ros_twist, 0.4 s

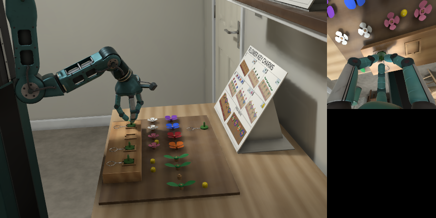R 301 177 80, 0 0 -100, -52 -85 0, 16, tips 0 -16 152, 14 8 152, -14 8 152. Base. Camera 707 -1031 592, -21 91 -36, 98 21 -5

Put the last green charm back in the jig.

twist: {linear: {x: 0.078, y: 0.025, z: 0.041}, angular: {x: 0.00, y: 0.00, z: 0.00}}
gripper: {position: 0.017}
thumb: {thumb_x: 0.000, thumb_y: 0.000, thumb_z: 0.000}
index: {index_x: 0.000, index_y: 0.000, index_z: 0.000}
middle: {middle_x: 0.000, middle_y: 0.000, middle_z: 0.000}
cmd_vel: {linear: {x: 0.000, y: 0.000}, angular: {z: 0.000}}
